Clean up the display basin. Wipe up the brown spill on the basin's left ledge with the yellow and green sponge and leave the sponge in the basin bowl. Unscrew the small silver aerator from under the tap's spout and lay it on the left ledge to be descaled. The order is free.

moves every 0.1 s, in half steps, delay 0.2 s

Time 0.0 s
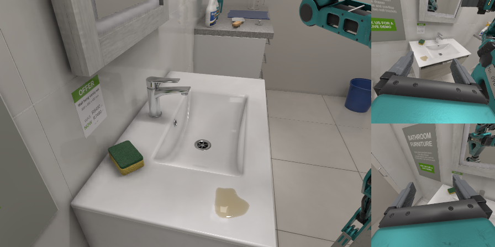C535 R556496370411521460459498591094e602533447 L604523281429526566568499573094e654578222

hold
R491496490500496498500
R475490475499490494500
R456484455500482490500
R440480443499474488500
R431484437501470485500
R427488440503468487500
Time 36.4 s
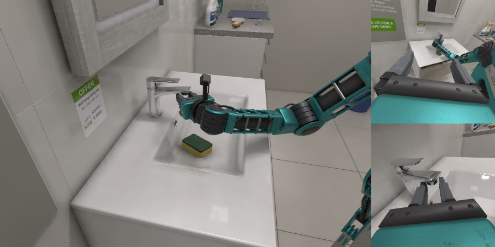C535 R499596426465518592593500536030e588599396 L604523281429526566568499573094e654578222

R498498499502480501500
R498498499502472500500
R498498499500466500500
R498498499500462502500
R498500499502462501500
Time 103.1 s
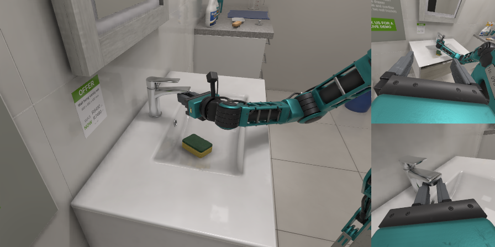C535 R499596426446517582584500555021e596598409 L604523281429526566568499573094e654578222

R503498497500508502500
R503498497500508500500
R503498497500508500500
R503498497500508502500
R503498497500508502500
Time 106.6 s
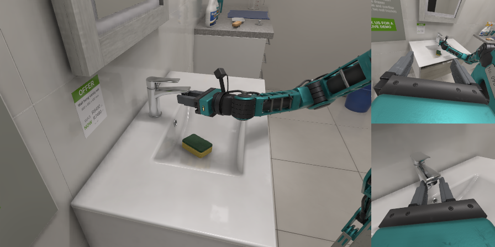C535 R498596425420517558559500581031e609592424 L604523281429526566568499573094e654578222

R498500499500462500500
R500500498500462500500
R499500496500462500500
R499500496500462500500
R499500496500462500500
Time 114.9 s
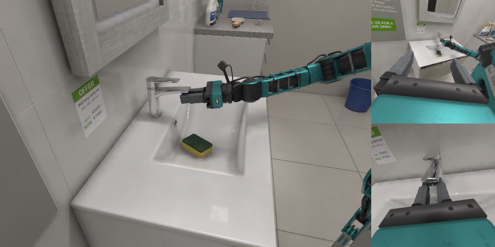C535 R498596424403518515515500599022e621578438 L604523281429526566568499573094e654578222

R502498500500510500500
R502498500500510500500
R502498500500512500500
R502498500500512500500
R502498500500510500500
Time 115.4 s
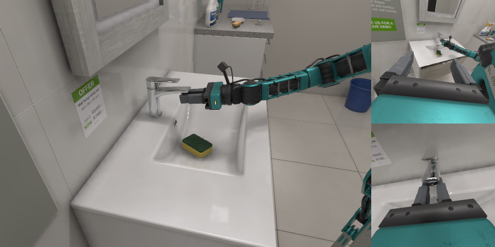C535 R498596424404518523524500597022e620581436 L604523281429526566568499573094e654578222

R502498500500510500500
R502498500500510500500
R502498500500510500500
R502498500500510500500
R502498500500510500500
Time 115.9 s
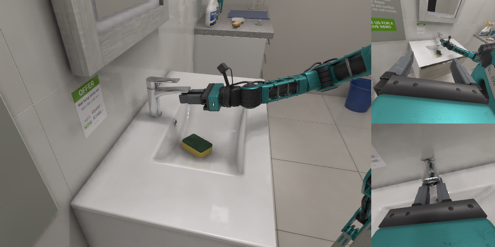C535 R498596425407518532533500594022e618583434 L604523281429526566568499573094e654578222

R502498500500510502500
R502498500500510502500
R502498500500512500500
R502498500500512500500
R502498500500510500500
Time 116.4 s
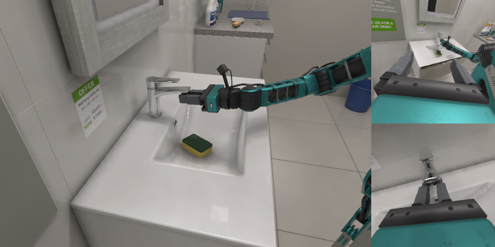C535 R498596425410517540540500592022e615586431 L604523281429526566568499573094e654578222

R502498500500510500500
R502498500500510500500
R502498500500512500500
R502498500500512502500
R502498500500510502500
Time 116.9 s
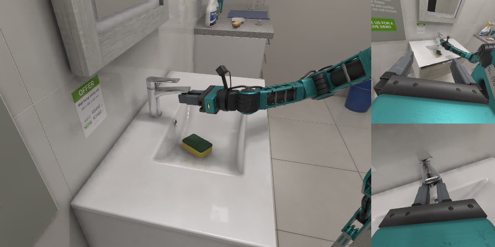C535 R498596425414518547548500588022e613588429 L604523281429526566568499573094e654578222

R502498500500510500500
R502498500500510500500
R502498500500510500500
R502498500500512500500
R502498500500512500500
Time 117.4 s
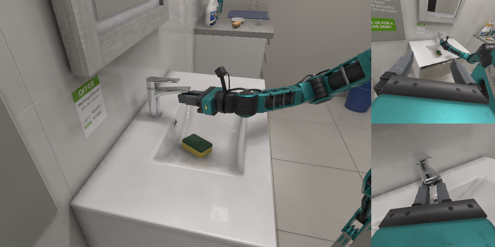C535 R498596425418518555556500583022e610591426 L604523281429526566568499573094e654578222

R502498500500510500500
R502498500500510500500
R502498500500510500500
R502498500500510500500
R502498500500510500500
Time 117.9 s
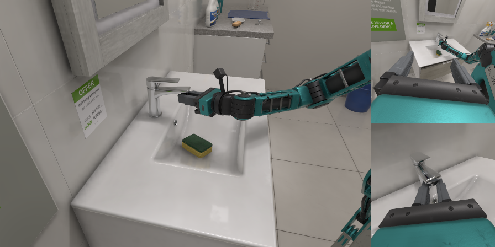C535 R498596425424517562563500578022e607593422 L604523281429526566568499573094e654578222

R502498500500510500500
R502498500500510500500
R502498500500510500500
R502498500500510500500
R502498500500510500500
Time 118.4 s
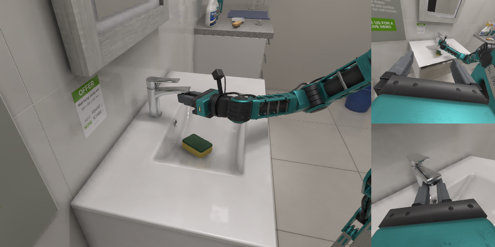C535 R498596426429518568569500572022e604594419 L604523281429526566568499573094e654578222

R502498500500510500500
R502498500500512500500
R502498500500512500500
R502498500500510500500
R502498500500510500500
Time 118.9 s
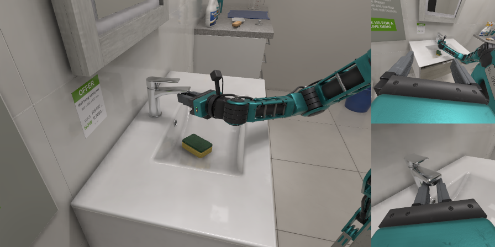C535 R499596426435518574575500566022e601596415 L604523281429526566568499573094e654578222

R502498500500510500500
R502498500500512500500
R504498499500512500500
R502498500500510500500
R502498500500510502500
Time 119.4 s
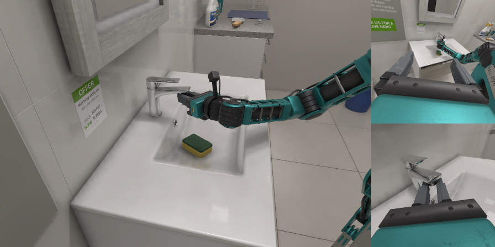C535 R499596426442518580581500559022e597597412 L604523281429526566568499573094e654578222

R502498500500510500500
R504498499500510500500
R504498499500510500500
R504498499500512500500
R504498499500512500500
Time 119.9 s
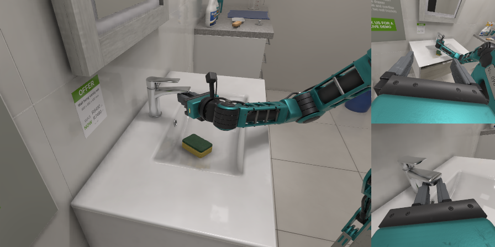C535 R499596426449517584586500552022e594597408 L604523281429526566568499573094e654578222

R504498499500510500500
R504498499500510500500
R504498499500510500500
R504498499500510500500
R504498499500510500500
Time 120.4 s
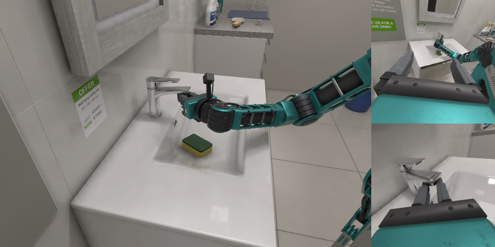C535 R499596426457518589590500544022e591597405 L604523281429526566568499573094e654578222

R504498499500508500500
R502498500500508500500
hold
hold
R501498498500500500510
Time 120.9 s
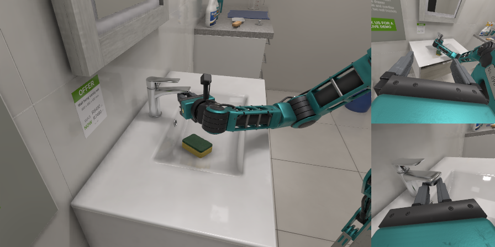C535 R499596426463518591593500537022e588597402 L604523281429526566568499573094e654578222

R501498498500500500509
hold
hold
hold
R497498497502490501500
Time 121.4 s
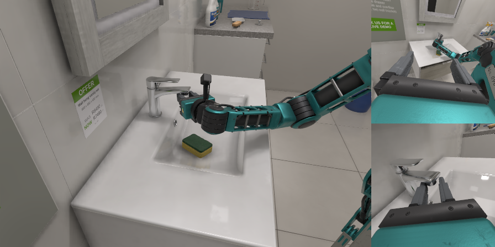C535 R500596426465518592593500536030e587597402 L604523281429526566568499573094e654578222

R497500497502480501500
R497500497502472501500
R499500496502468501500
R499500496502464501500
R499500496502464501500
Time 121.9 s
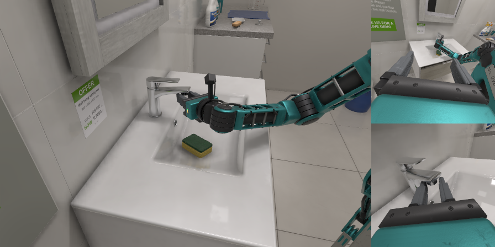C535 R499596426451516585587500550031e592597406 L604523281429526566568499573094e654578222

R499500496503464503500
R500500498503466503500
R501500498502466501500
R501500496502464501500
R501500496501464504500
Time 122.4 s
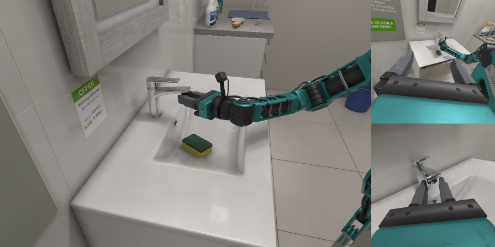C535 R499596425425513564565500576031e605594420 L604523281429526566568499573094e654578222

R501500498501464504500
R500500498502464501500
R500500498502466501500
R500500498501466504500
R500500500501464504500
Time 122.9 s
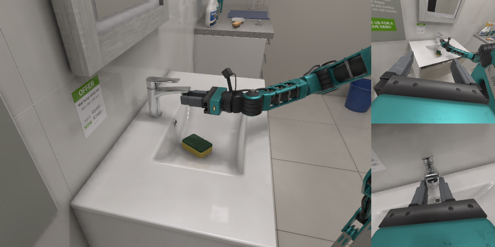C535 R499595424407510535535500594031e617585433 L604523281429526566568499573094e654578222

R500500500501464504500
R500500498501464504500
R500500498500464502500
R500500498499464502500
R500500498499464502500
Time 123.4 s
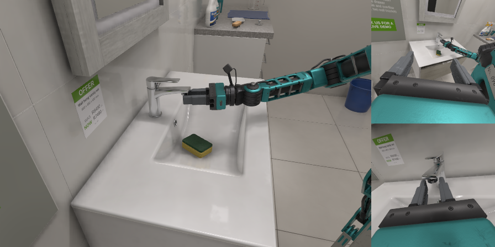C535 R499596424400507502502500600031e625581436 L604523281429526566568499573094e654578222

R499502496500464502500
R499500496501464504500
R501500496499464504500
R501500496499464502500
R499498496499464502500
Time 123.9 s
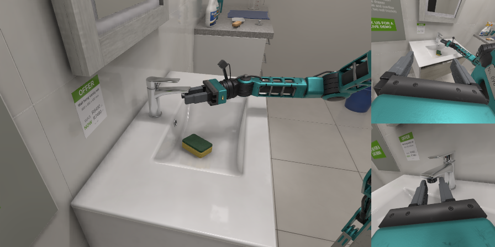C535 R499596423405504469469500595031e625589429 L604523281429526566568499573094e654578222

R499498496499464502500
R501498498499466502500
R501498498499472502500
R501498498499478502500
hold
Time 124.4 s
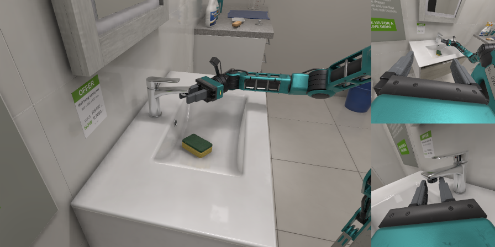C535 R500595423420501440440500580031e613587430 L604523281429526566568499573094e654578222

R499498496500496500500
hold
R498498499500500500469
hold
hold
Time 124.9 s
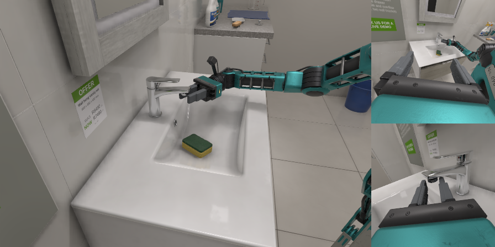C535 R500595423425500434434500575031e608585430 L604523281429526566568499573094e654578222

hold
hold
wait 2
R499500496500504500500
R499500496500508500500
R499500496502510500500
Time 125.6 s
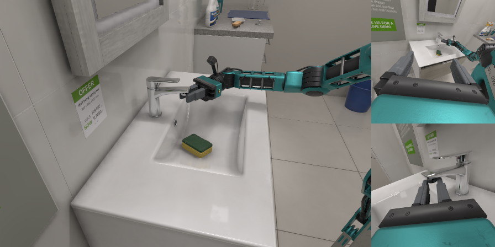C535 R500595423425500434434500575022e608585430 L604523281429526566568499573094e654578222

R499500496500512500500
R499500496500514500500
R499500496500514500500
R500500498500514500500
R500500498500514500500
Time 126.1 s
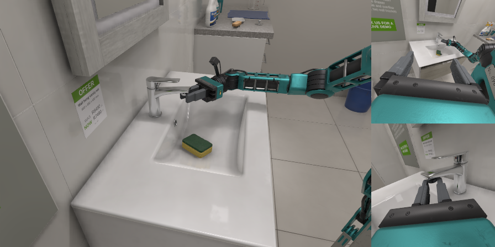C535 R500595423419500442442500581022e613588429 L604523281429526566568499573094e654578222

R500500498500514500500
R500500498500512500500
R500500498500512500500
R500500498500514500500
R500500498500514500500
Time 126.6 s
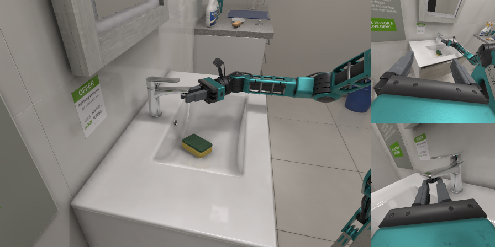C535 R499595423412500452452500588022e618590428 L604523281429526566568499573094e654578222

R500500498500514500500
R500500498500512500500
R500500498500512500500
R500500498500514500500
R500500498500514500500
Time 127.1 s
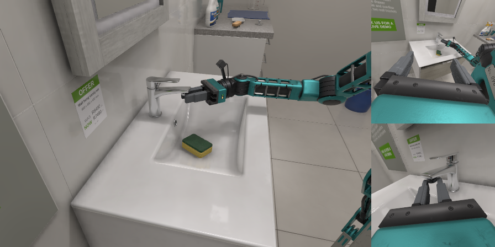C535 R499595423407500463463500593022e622592426 L604523281429526566568499573094e654578222

R500500498500514500500
R500500498500512500500
R500500498500512500500
R500500498500514500500
R500500498500514500500
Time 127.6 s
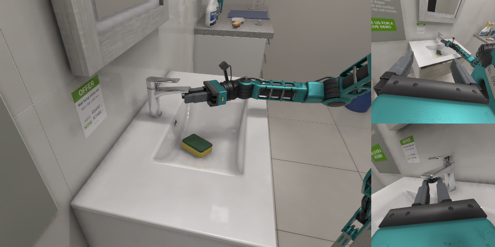C535 R499595423403500474474500597022e625593425 L604523281429526566568499573094e654578222

R500500498500514500500
R500500498500514500500
R500500498500514500500
R500500498500512500500
R500500498500512500500
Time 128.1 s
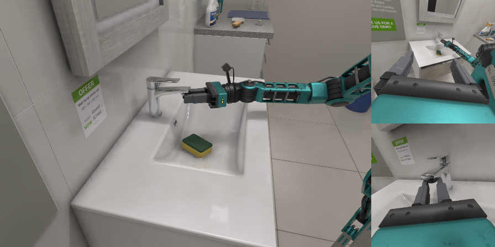C535 R499595424401500486486500599022e627593425 L604523281429526566568499573094e654578222

R500500498500512500500
R500500498500512500500
R500500498500512500500
R500500498500512500500
R500500498500514500500
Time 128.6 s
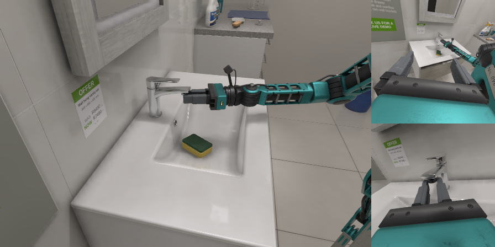C535 R499595424400500498498500600022e628591427 L604523281429526566568499573094e654578222

R500498498500514500500
R500498498500512500500
R500498498500512500500
R500498498500512500500
R500498498500510500500
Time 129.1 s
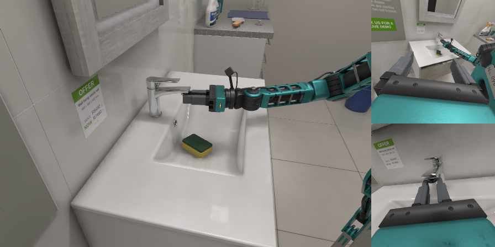C535 R499595424400500510510500600022e627589429 L604523281429526566568499573094e654578222

hold
hold
R500500498500506500500
R500500500500510500500
R500500500502512500500
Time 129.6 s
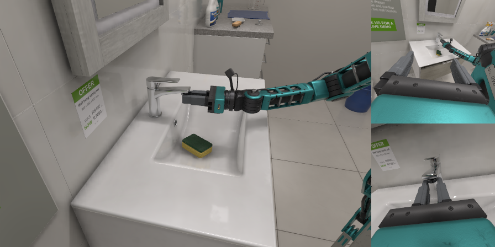C535 R499595424401500517517500599022e626589429 L604523281429526566568499573094e654578222

R500500500500514500500
R500500500500514500500
R500500500502514500500
R500500500500512500500
R500498500500512500500
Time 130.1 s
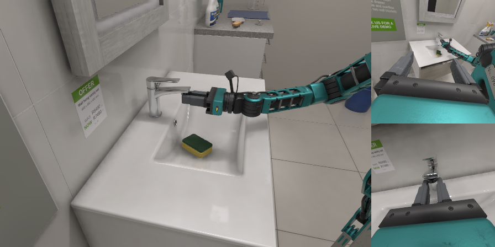C535 R499595424404500527527500596022e624591427 L604523281429526566568499573094e654578222

R500498500502512500500
R500498500500512500500
R500498500500512500500
R500498500502514500500
R500498500500514500500
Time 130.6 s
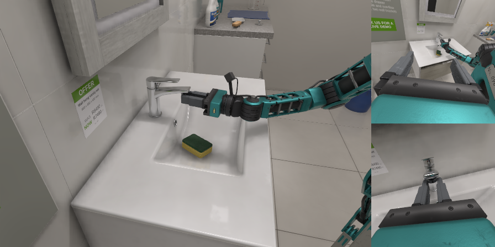C535 R499595424408500538538500592022e621594423 L604523281429526566568499573094e654578222

R500498500500512500500
R500498500502512500500
R500498500500512500500e487516474
R500498500500514500500
R500498500502514500500
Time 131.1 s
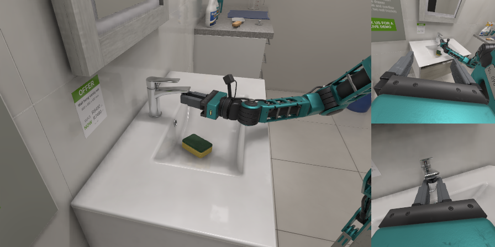C535 R499595424413500549549500587022e618597419 L604523281429526566568499573094e654578222

R500498500502512500500
R500498500500512500500
R500498500500514500500
R500498500502512500500
R500498500502512500500
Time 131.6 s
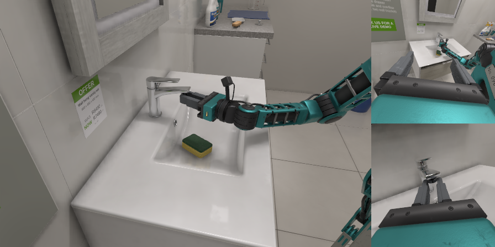C535 R500595424420500559559500580022e614601413 L604523281429526566568499573094e654578222

R500498500500512500500
R500498500502512500500
R500498500502512500500
R500498500500512500500
R502498500502512500500
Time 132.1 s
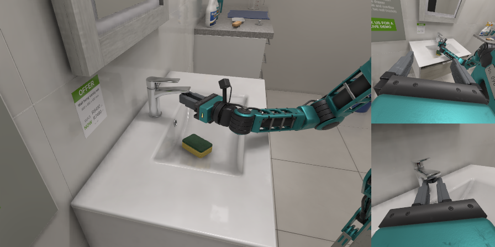C535 R500595424427500569569500573022e610603407 L604523281429526566568499573094e654578222

R502498500502514500500
R502498500500514500500
R502498500500512500500
R502498500502512500500
R502498500502514500500
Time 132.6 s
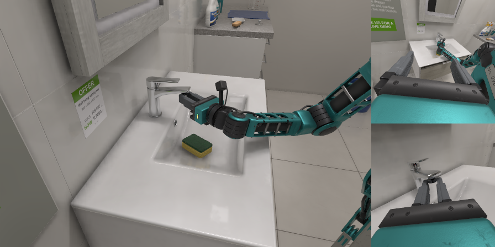C535 R500595425436500577577500564022e605604402 L604523281429526566568499573094e654578222

R502498500500514500500
R502498500500512500500
R502498501500512500500
R502498500500514500500
R502498500502514500500
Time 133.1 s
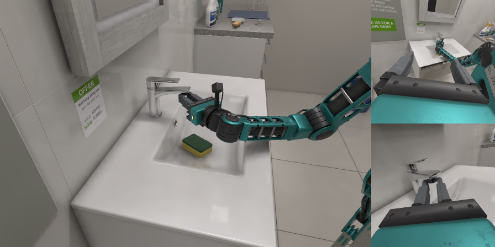C535 R500595425445500584584500555022e601605397 L604523281429526566568499573094e654578222

R502498500502512500500
R502498500500512500500
R502498500500514500500
R502498500500512500500
R502498500500510500500
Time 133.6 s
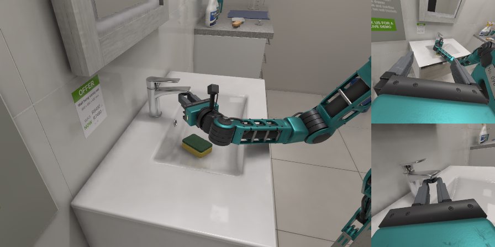C535 R500595425456500590590500544022e595604393 L604523281429526566568499573094e654578222

R502498500500508500500
hold
hold
R502498500502500500510
R502498500502500500509
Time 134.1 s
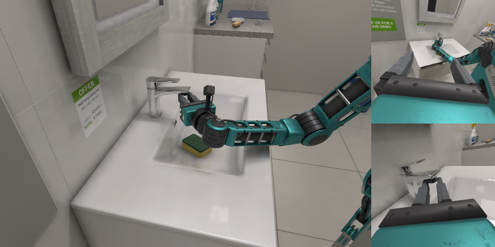C535 R500595425463500593593501537022e592603390 L604523281429526566568499573094e654578222

hold
hold
R498500499500500500500
hold
R498500499500498500500
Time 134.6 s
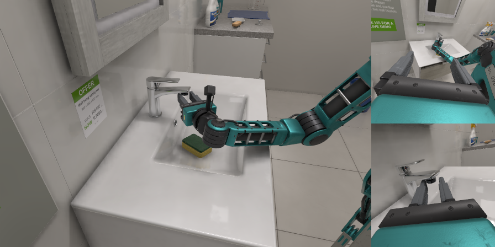C535 R501595425464500593593500536030e592603390 L604523281429526566568499573094e654578222

R496500499500490500500
R496500501500480500500
R498500500500472498500
R500500500500466498500
R500500498500462500500
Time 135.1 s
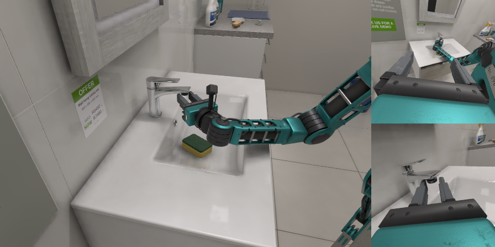C535 R500595425455500589589500545031e595604392 L604523281429526566568499573094e654578222

R498500499498460500500
R498500499498462499500
R498500500500462500500
R500500498500462500500
R500500498500462500500
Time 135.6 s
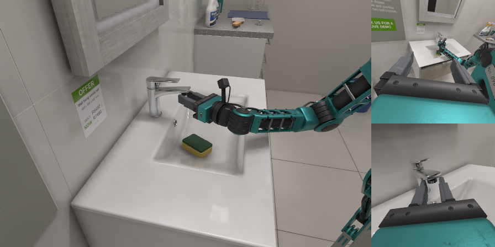C535 R500595424426501568568500574031e609603406 L604523281429526566568499573094e654578222

R500500498500462500500
R500500498500462498500
R500500498500462500500
R500500498500462500500
R500502498500462500500
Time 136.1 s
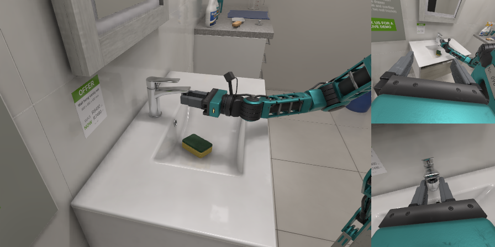C535 R499595424407502536536500593031e621595422 L604523281429526566568499573094e654578222

R498500499500462500500
R498500499500462500500
R500500498500462500500
R501502498500462500500
R501500498500462500500
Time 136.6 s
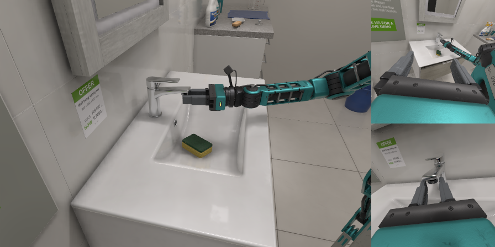C535 R499595423400502501501500600031e627588430 L604523281429526566568499573094e654578222

R500500498500460502500
R499500496500460502500
R501500496500462500500
R501498496500462500500
R501500496500462500500
